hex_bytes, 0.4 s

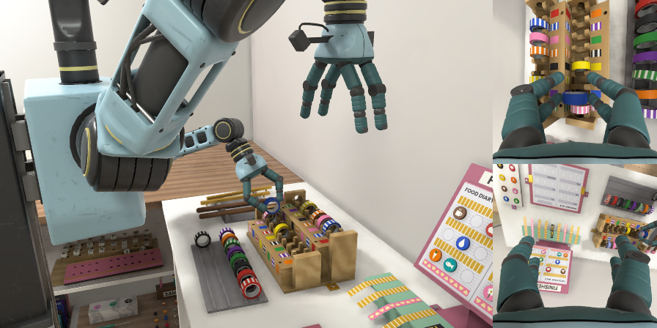R 142 116 604, 0 100 0, -47 0 88, 112, tips 19 -66 131, 19 66 131, -19 66 131, -19 -66 131. L 52 404 946, 48 79 -38, -88 40 -26, 31, tips 19 24 130, 19 -23 130, -19 -27 131, -19 27 131. Base. Camera 532, -1 30 95, 100 3 0

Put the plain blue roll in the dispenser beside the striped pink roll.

800800800800800800000800800800800800800800800800800800800757899916800800800B89800800800800800800800800800800800800800800800
